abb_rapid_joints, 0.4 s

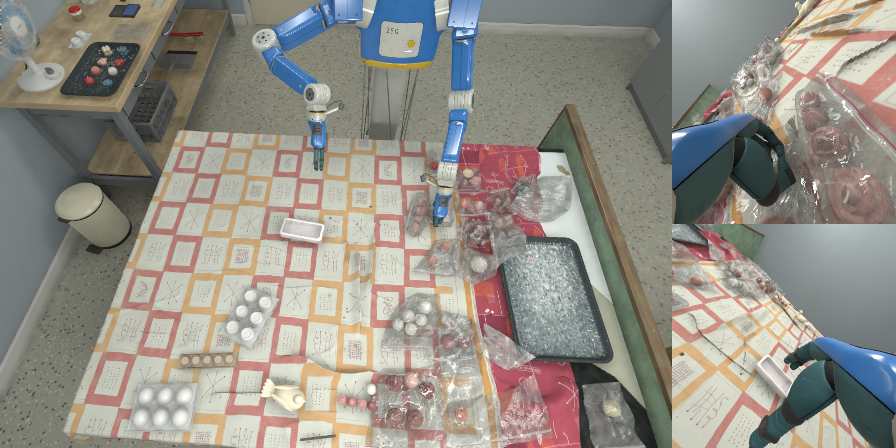R joints 36 70 -41 114 47 -66 52, 571 -276 1003, 0 0 -100, 100 0 0, 96, tips 15 -12 123, 21 106 124, 4 106 125. L joints 28 12 -14 58 7 -46 19, 666 195 745, 0 0 -100, -100 -2 0, 0, tips 18 -42 103, 20 -55 105, 6 -43 65. Torso joints 700. Base. Camera 1497 -142 2072, -51 -4 -86, -7 100 -1
T_ROB_R: MoveAbsJ [35.6,69.6,-40.6,114.3,46.7,-66.0,52.4], vmax, fine, tool0;
T_ROB_R: g_MoveTo 96.0;
T_ROB_R: Set_thumb [15.0,-12.0,123.1];
T_ROB_R: Set_index [21.2,105.6,124.3];
T_ROB_R: Set_middle [4.0,106.3,125.3];
T_ROB_L: MoveAbsJ [27.6,12.1,-14.0,57.9,7.3,-46.0,19.0], vmax, fine, tool0;
T_ROB_L: g_MoveTo 0.0;
T_ROB_L: Set_thumb [18.1,-42.4,103.3];
T_ROB_L: Set_index [19.8,-55.3,104.9];
T_ROB_L: Set_middle [6.4,-43.5,64.8];
Set_torso [699.8];
Set_base [0.0,0.0,0.0];

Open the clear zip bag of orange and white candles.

T_ROB_L: MoveAbsJ [27.2,12.4,-14.0,59.6,7.5,-47.4,18.9], vmax, fine, tool0;
T_ROB_L: Set_thumb [20.2,-56.0,95.4];
T_ROB_L: Set_index [21.8,-41.5,97.4];
T_ROB_L: Set_middle [6.4,-44.5,63.3];
Set_base [0.1,0.0,0.0];
